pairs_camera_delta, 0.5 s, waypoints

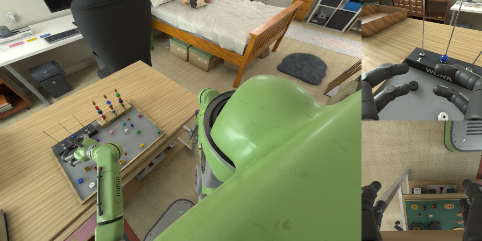R 115 58 801, 0 60 80, -68 59 -44, 126, tips 18 -74 147, 18 74 147, -18 74 147, -18 -74 147. L -478 124 654, -87 1 50, 32 -76 56, 36, tips 18 26 131, 18 -26 131, -18 -26 131, -18 26 130. Base. Camera 675, 0 -59 -81

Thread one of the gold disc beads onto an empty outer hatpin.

R: position x=+0 y=+0 z=+0 | L: position x=+33 y=+61 z=-33 rotation rx=+0.2 ry=-14.4 rz=-19.4 grip=+1 thumb thumb_x=+0 thumb_y=+0 thumb_z=+1 index index_x=+0 index_y=+0 index_z=+0 middle middle_x=+0 middle_y=+0 middle_z=+0 ring ring_x=+0 ring_y=+0 ring_z=+0 | base forward=+0 left=+0 turn_left=+0.0
